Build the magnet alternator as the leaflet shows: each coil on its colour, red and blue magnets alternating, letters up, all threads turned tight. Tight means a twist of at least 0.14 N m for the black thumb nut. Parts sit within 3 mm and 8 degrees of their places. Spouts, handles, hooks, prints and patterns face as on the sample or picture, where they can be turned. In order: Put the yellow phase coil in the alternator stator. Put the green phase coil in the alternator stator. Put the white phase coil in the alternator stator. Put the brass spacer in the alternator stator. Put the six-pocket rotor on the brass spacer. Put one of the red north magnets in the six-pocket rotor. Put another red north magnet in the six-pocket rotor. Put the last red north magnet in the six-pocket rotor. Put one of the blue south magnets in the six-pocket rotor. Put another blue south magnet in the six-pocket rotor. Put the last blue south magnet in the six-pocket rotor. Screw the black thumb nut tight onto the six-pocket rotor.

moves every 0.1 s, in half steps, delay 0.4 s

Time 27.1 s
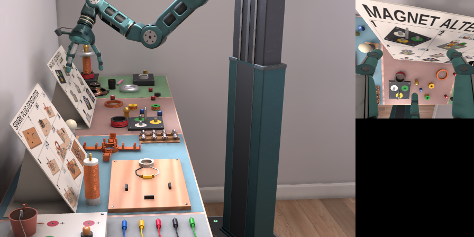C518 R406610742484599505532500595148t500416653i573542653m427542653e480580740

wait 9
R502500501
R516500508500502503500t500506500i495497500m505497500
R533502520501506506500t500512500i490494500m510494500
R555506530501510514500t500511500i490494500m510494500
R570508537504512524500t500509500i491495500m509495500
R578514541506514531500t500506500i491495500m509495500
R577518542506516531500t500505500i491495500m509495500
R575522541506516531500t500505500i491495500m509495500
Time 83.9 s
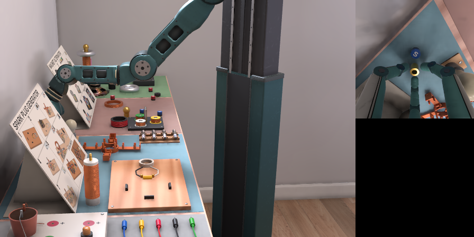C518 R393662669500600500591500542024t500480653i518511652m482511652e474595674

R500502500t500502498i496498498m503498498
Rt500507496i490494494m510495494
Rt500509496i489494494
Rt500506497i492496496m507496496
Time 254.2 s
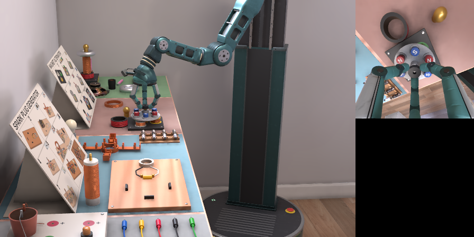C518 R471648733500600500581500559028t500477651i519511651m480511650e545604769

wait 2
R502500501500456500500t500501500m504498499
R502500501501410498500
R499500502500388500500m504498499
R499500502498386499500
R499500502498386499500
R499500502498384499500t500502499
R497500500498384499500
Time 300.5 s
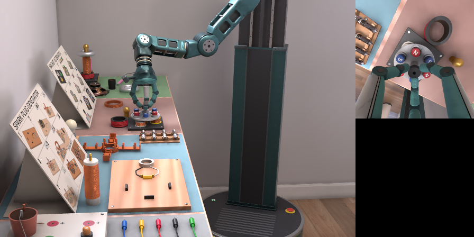C518 R471648733499600500462499593026t500478650i518510650m480511651e527591769

R500498500500490500500
hold
hold
hold
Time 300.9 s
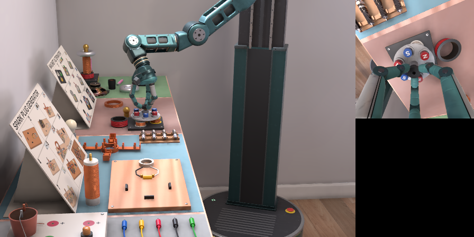C518 R471648733500600499426500567022t500480650i515509650m482510651e520582765

hold
R499498502
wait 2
R496498502502546501500
R496498502502592501500
R499498502499612502500
R499498502499614502500
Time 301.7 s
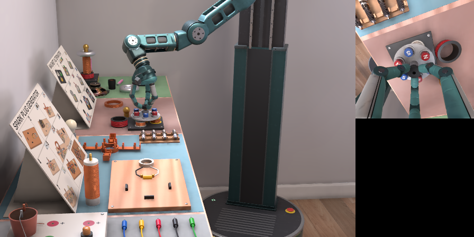C518 R471648733500600500426500567022t500480650i515509650m482510651e520581765

R497498500500614500500
R498498499500614500500
R498498499500614503500
R498498499500608503500
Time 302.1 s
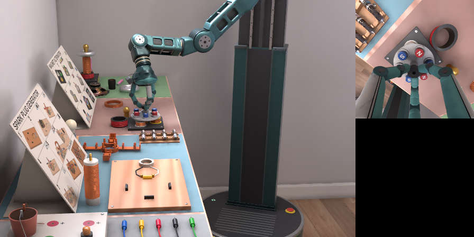C518 R471648733500600500478500598022t500480650i515509650m482510651e531595770

R497498497500582503500i469482476m533479474
R497498497500554503500m533479474
R495496496500526503500m533479474
Rm533479474
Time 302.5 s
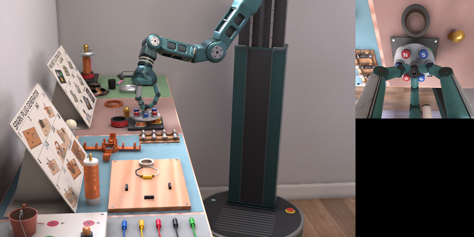C518 R471648733501600500557499582022t500480650i515509650m482510651e542602770

R494498498500500500500i469481475m533479474
Ri469481475m533479474
Ri469481475m533479474
R498502499500500500500i469481475m533479473
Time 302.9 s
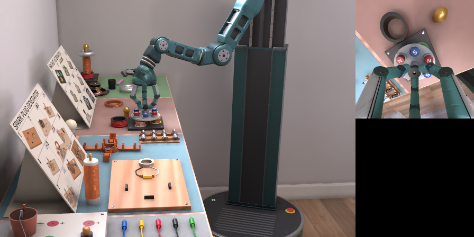C518 R471648733500600500581500558022t500481650i516509650m482510651e545604769

Ri469481475m533479474
Ri469481475m533479474
Ri469481475m533479474
R498500499t500522487i473483480m529482479
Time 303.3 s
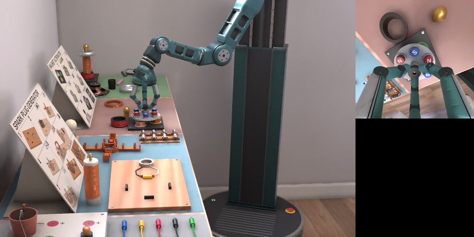C518 R471648733500600500582500558022t500481650i516509650m482510651e545604769

R497498497t500510495i487492493m513491493
Rt500499500i500500501m500500501
R497498497502498501500i501500500m499500500
R497498497t500498500i501500500m499500500
Rt500498500i501501499m499500499
R498502499501498498500
Rt500500499
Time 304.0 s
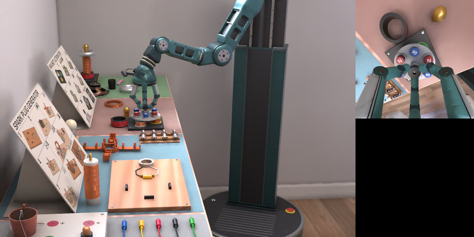C518 R471648733500600499582500558025t500479650i517510651m480511652e545603769

Rt500501500m501499499
Ri499499499
Rm502499499
Rm502499499
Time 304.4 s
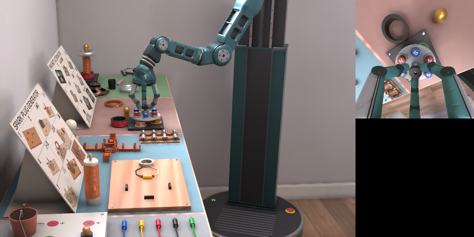C518 R470648733500600500581500558030t500477650i519511651m478513652e544603769

hold
Rm502499499
Ri498499500
hold
Rm502499499
Ri498499499
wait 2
R503500500500454500500t500501500i497499499m503498499
R503502500500408500500m504498499
R499500502500388500500
R497500500500388500500i497498499
R497500500498388499500
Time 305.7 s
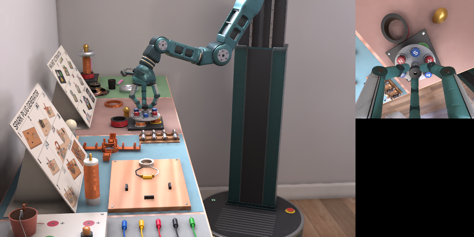C518 R471648733500600500579500561028t500478650i518511650m479512651e544603769

R499500502498386499500t500501499
R499500502500386500500
R499500502500392500500t500501500i496498499m505497499
R499500502501416498500t500513495i483490491m519489491
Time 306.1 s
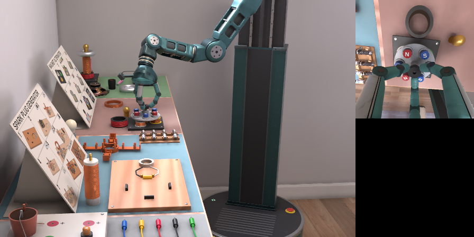C518 R471648733500600501512499599027t500478650i518510650m480512651e534597770

R500500500501446498500t500524488i471483480m531482479
R500500500500474500500t500528484i468481475m534480474
Ri469482476
Rt500525486i472484479m531482478
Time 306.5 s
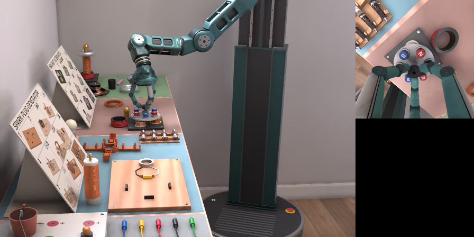C518 R471648733499600499438500579026t500478650i517510650m480511651e522584766

Rt500519491i478487486m524486485
R499500502501508498500t500518491i479487487m523486486
R499502502502546501500
R499502502502588501500i479487486m523486485
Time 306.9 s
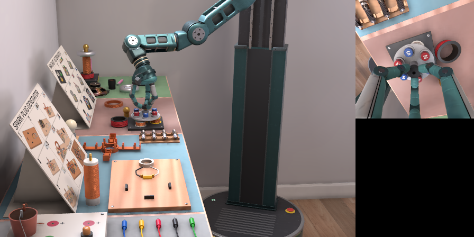C518 R471648733500600499426500567022t500480650i515509650m482510650e520581765

R500500503500608500500t500520489i478487485m525485483
R500502500500614500500t500523487i474484481m528483480
R500502500499614502500t500526485i471483478m531481476
R500500500499614502500t500526484i470482476m533480474
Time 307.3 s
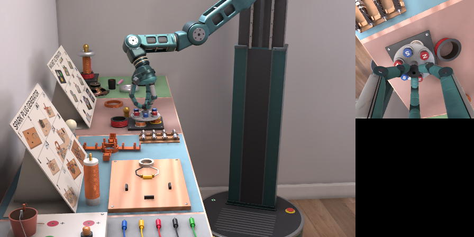C518 R471648733500600500442500581023t500479650i515509650m482511651e525588768

R500500500500612500500i470482476m533480474
R498500499502608501500i470482476
R500500497500582503500
R500500497499554502500
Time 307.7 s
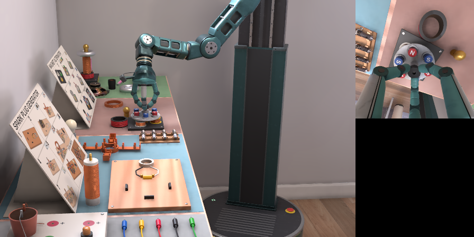C518 R471648733500600500520500598022t500480650i515509650m482510650e538600771

R497500497499526502500
hold
hold
R498502499500500500500
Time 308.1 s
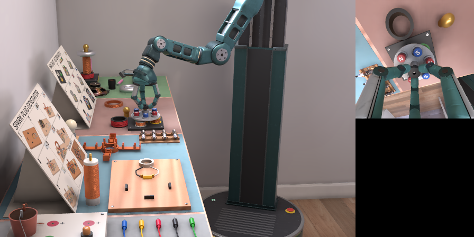C518 R471648733500600500576500564022t500480650i516509650m482510650e544603769

hold
hold
hold
R498500499t500522488i473484480m529482479
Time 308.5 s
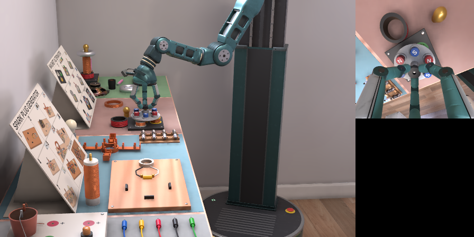C518 R471648733499600500581501558022t500481650i516509650m482510650e545604769

Rt500509496i488493494m513492494
R497500497501498498500t500499500i500500501m500500501
Rt500499500i501500500m499500500
Rt500498500i501500500m499500500
Ri500500499m500500499
hold
Rt500501500
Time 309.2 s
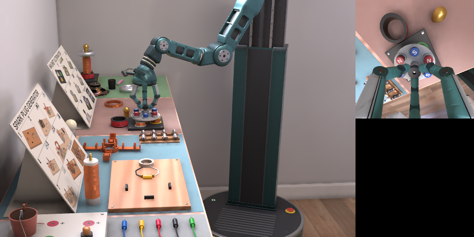C518 R471648733500600500582500558025t500479650i517510651m480511652e545603769

R501500498
Rm502499499
hold
Ri498499499
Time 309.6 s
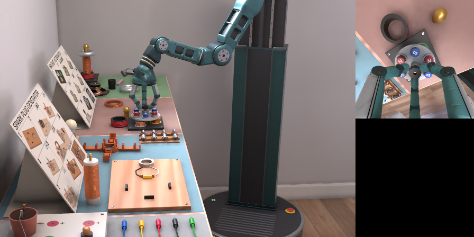C518 R471648733500600500581500558028t500478650i518511650m479512651e544603769

hold
R500500500500496500500t500501500i497498499m503498499
R500500500500462500500
R500500500500420500500
R500500500500394500500i496498498
R499500502498388499500t500501499m503498499
R499500502498388499500
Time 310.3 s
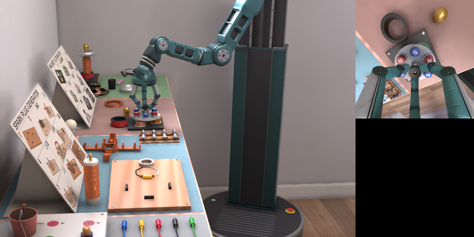C518 R471648733500600500579500561027t500479650i518511650m479512651e544603769

R499500502500388500500
R499500502500386500500t500502499i496498499
R499500502500388500500t500498502i499500501m502499500
R499500502500412500500t500509497i486492494m516491493
